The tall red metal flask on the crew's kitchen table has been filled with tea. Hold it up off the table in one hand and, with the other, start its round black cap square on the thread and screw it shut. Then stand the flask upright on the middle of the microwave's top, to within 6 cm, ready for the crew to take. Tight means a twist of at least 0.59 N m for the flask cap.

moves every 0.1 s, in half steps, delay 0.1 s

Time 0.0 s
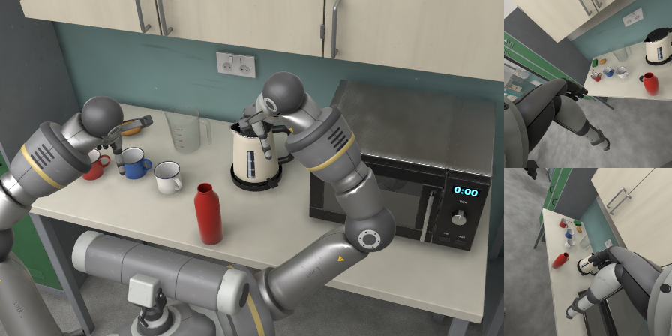C542 R493692479500600500457500590081t513490603i518589604m503590605r489590602l476588586e546709433 L417699480500600500543500410081t513510603i518411604m503411605r489410602l476412586e369695421

hold
R504506500500504502500 L500508504502500498500
R512514501498510506500 L503520512502500494500
R520524503499518512500 L503530520503502490500
R526532507499524516500 L505540526505502486500
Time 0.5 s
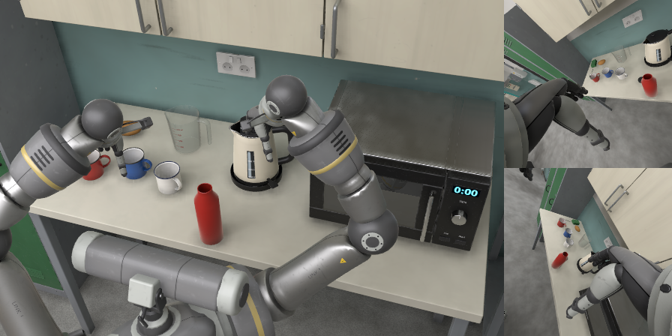C542 R495694479496600500462499592081t513490603i518589604m503590605r489590602l476588586e547711433 L418702482503600501543500410081t513510603i518411604m503411605r489410602l476412586e368696422

R529542512501526518500 L508548530507502484500
R531552520501528518500 L506554536507502482500
R528562535503528518500 L506560540507502480500
R525572553505528518500 L508562540509504477500
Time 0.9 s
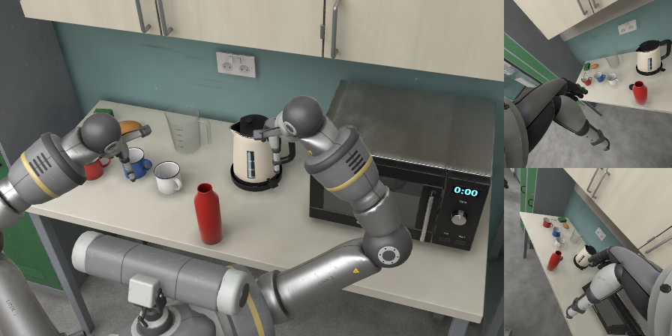C542 R501704483483598502482494598081t513490603i518589604m503590605r489590602l476588586e555722433 L420713489516599506541499409081t513510603i518411604m503411605r489410602l476412586e361701426

R515576563507524516500 L508564540509504477500
R506574570509516510500 L506562540509502479500e467536516
R498570574510510505500e513568553 L506562540509502479500
R492570577508508504500e507564556 L508562538509502477500
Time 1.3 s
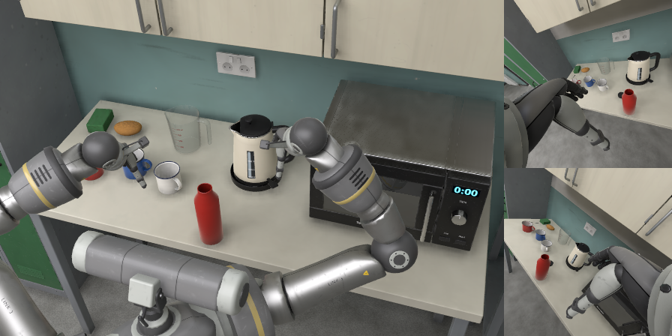C542 R503721498474596511498488599081t513490603i518589604m503590605r489590602l476588586e562739443 L422727498532594512539498408081t513510603i518411604m503411605r489410602l476412586e353710430

R486568577508506502500e501560558 L508564538507502478500
R480566577508502500500e497550548 L506564540507504480500
R474562578508498498500 L506564540509504479500
R470562578506496496500 L506564540509502479500
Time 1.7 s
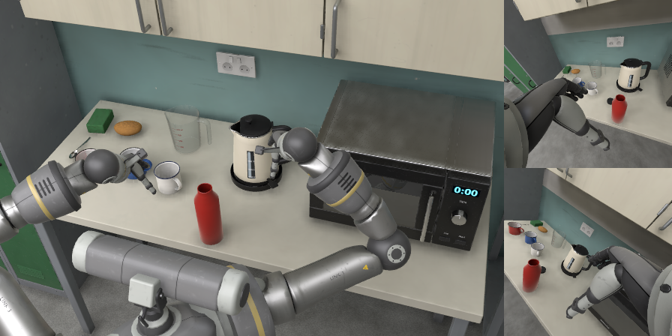C542 R500736515473595518501482598081t513490603i518589604m503590605r489590602l476588586e563752454 L424741507548586516536497407081t513510603i518411604m503411605r489410602l476412586e347719435

R466562578506496494500 L508562540509502477500
R464560576506494494500 L510562540509502477500
R460560576504492494500 L508566540507502480500
R456560577502492494500 L506564540507502480500
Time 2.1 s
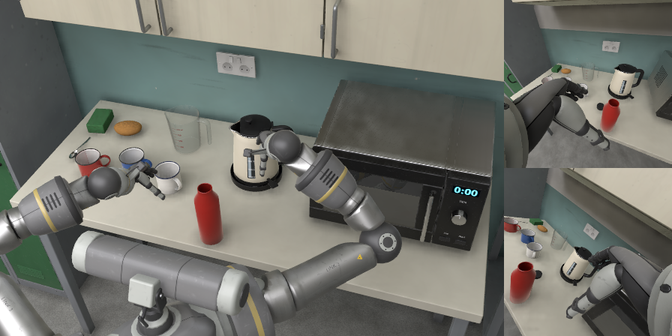C542 R492749533477595521496478597081t513490603i518589604m503590605r489590602l476588586e560757463 L427755516562576520534497406081t513510603i518411604m503411605r489410602l476412586e342732440

R452558575502490492500 L508564540509502477500
R448556571501488490500 L508564540509502477500
R444556569499488490500 L508564540509504479500
R442554567497488490500 L508564540509502479500
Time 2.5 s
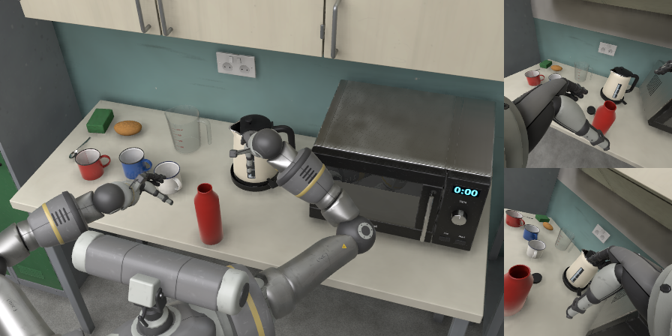C542 R482762549481596519486478597081t513490603i518589604m503590605r489590602l476588586e549770481 L429769525574564523532497405081t513510603i518411604m503411605r489410602l476412586e340746445

R439554565495486490500 L508566540509502479500
R435554564495486488500 L508564540509502477500e507574514
R431554560493486488500 L508562538507502480500e511572511
R429554556491484488500 L508558534507502482500e513574511
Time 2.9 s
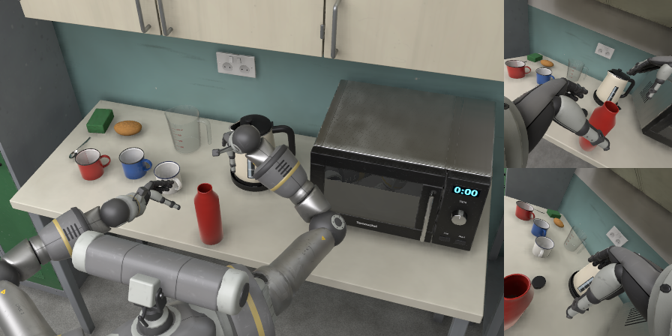C542 R468774564488598514474484595081t513490603i518589604m503590605r489590602l476588586e534779495 L431783534583549525529498404081t513510603i518411604m503411605r489410602l476412586e341763449

R431550552491484488500 L506552532507502484500e514570507
R433546548491486488500 L506546528505502484500e516562505
R440538537491488490500 L505536524505502486500
R447532529492490492500 L505532520505500490500
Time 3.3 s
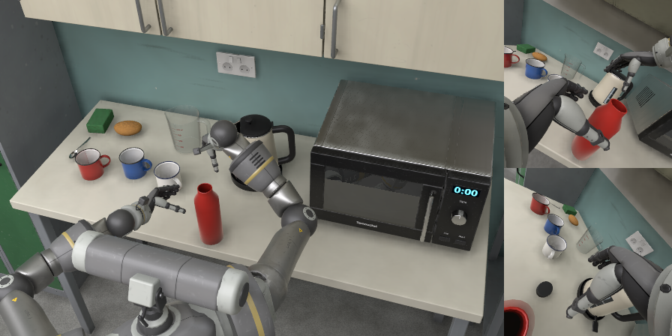C542 R453785575496600505462494592081t513490603i518589604m503590605r489590602l476588586e517782504 L433793540589537525527499404081t513510603i518411604m503411605r489410602l476412586e344778451

R459524524494492494500 L505526516504500492500
R471518518496494496500 L503520512502500494500
R483510511498496498500 L502510508502500496500
R494504504
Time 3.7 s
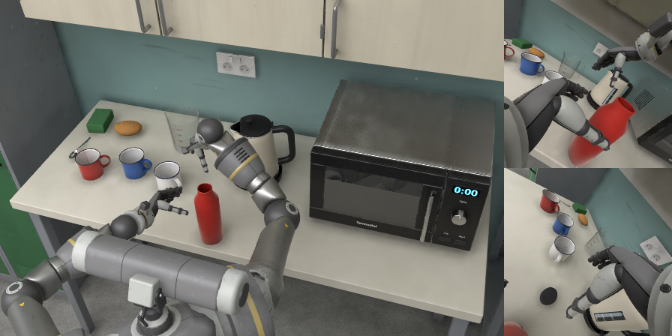C542 R445790579499600500457500590081t513490603i518589604m503590605r489590602l476588586e506782508 L434798543591532526527500404081t513510603i518411604m503411605r489410602l476412586e347785451

R498502500
hold
L498502500
hold
L500500500
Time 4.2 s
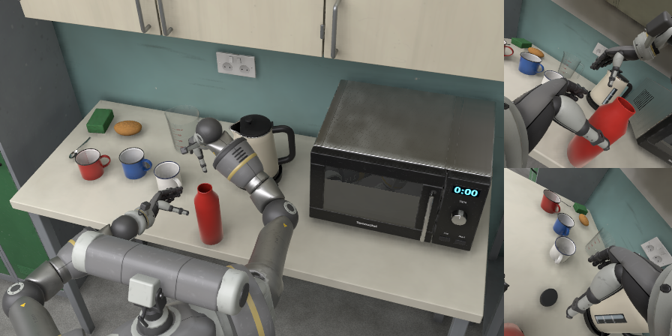C542 R444791580499600500457500590081t513490603i518589604m503590605r489590602l476588586e504782508 L434799544592531526527500404081t513510603i518411604m503411605r489410602l476412586e348786451

L508506502502500496500
L518514503503500490500
L526526507505500484500
L537530510507500480500
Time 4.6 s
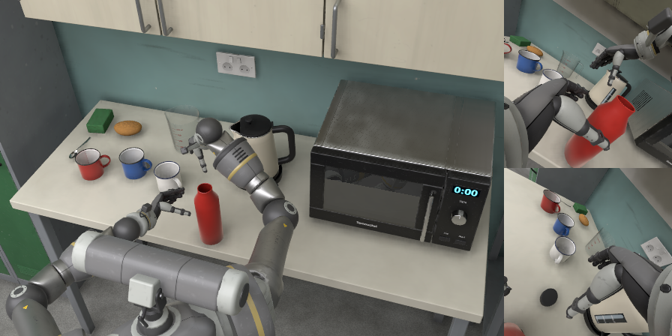C542 R444790579499600500457500590081t513490603i518589604m503590605r489590602l476588586e504782508 L436800544593527526527500404081t513510603i518411604m503411605r489410602l476412586e350791451

L539532510507500478500
L536530508505500478500e558574491
L534526508505500482500e558564491
L536522508505500484500e556548495
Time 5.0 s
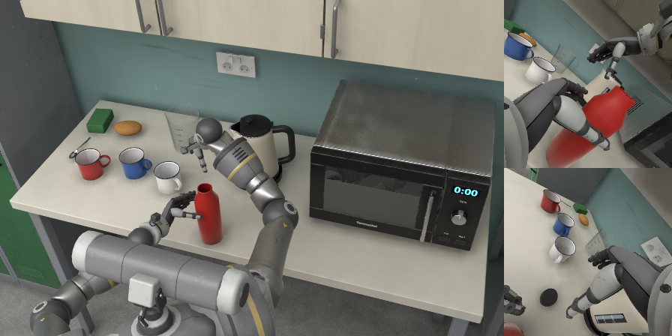C542 R444790580499600500457500590081t513490603i518589604m503590605r489590602l476588586e504782508 L444806546596511527527500404081t513510603i518411604m503411605r489410602l476412586e361807450

L532518508503500488500e548534499
L527514509502500492500
L516508505502500494500
hold
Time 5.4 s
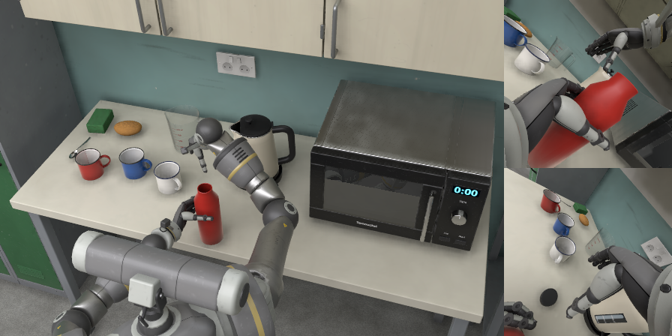C542 R444791579499600500457500590081t513490603i518589604m503590605r489590602l476588586e504782508 L451810548596501527527500404081t513510603i518411604m503411605r489410602l476412586e371814450

L502500500
L500500500
hold
Lt500497501i500503501m500504500r500504500l500503501
Lt500496501i500505501m500505500r500505500l500503502
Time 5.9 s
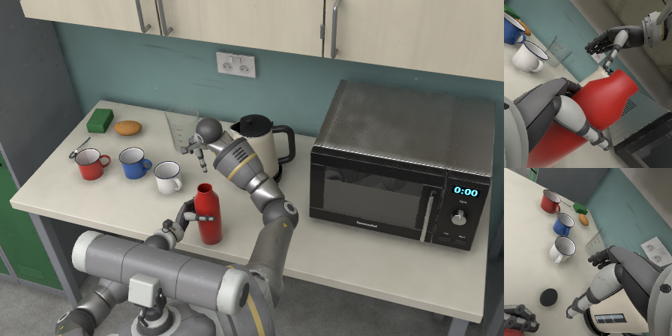C542 R444790580499600500457500590081t513490603i518589604m503590605r489590602l476588586e504782508 L452810548596500526526500404081t513510603i518411604m503411605r489410602l476412586e372815450

Lt500495501m500505500r500505500
Lt500495500i500504500m500505500r500505500
Lt500494500i500499500m500505500r500505500l500502501
Lt500495500m500505500r500505500l500503502
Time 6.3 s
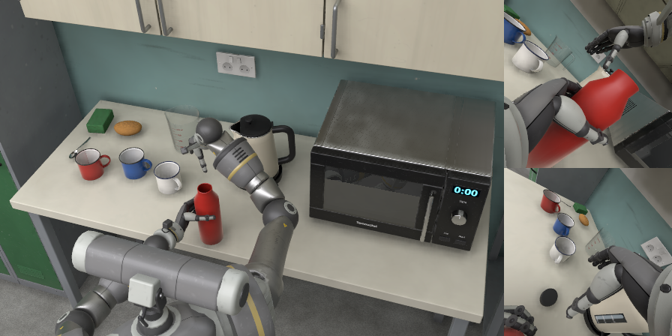C542 R444791580499600500457500590081t513490603i518589604m503590605r489590602l476588586e504782508 L452810548596500526526500404075t513504604i518417605m503417605r490417602l476415587e372815450

Lt500494500m500505500r500505500l500503502
Lt500499500m500505500r500505500
Lm500505500r500505500l500504502
Lt500496501i500502501m500501500r500501500l500504502
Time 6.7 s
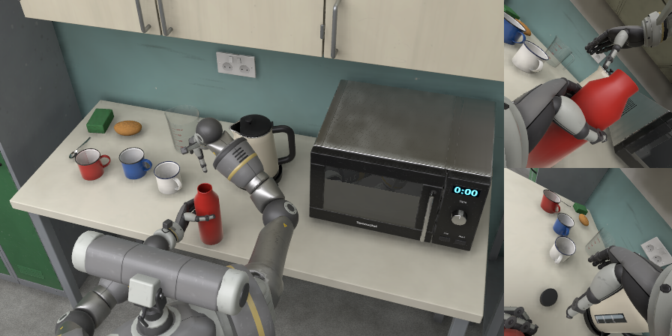C542 R444790579499600500457500590081t513490603i518589604m503590605r489590602l476588586e504782508 L452810548596500527527500404071t513502604i518414605m503422605r490422602l477419589e372815450

Lt501476500i500511502m500504500r500502500
Lt502459495i499520503m500508500r500504500l500501500
Lt503450489i499525502m500512499r500506500l500502501
Lr500507500l500503501
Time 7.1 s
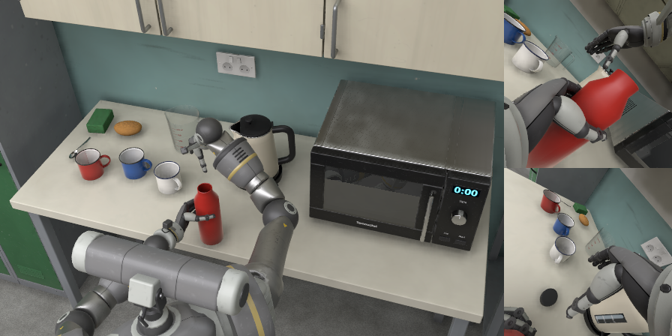C542 R444790579499600500457500590081t513490603i518589604m503590605r489590602l476588586e504782508 L452810548596500526526500404067t513499605i517418606m503423605r490423602l476420590e372815450

L498490498m500512498l501504502
L494472494l501503501
L481462483500502500500t502452488l501502501
L466464468500504500500r501507500l501504501e455496482
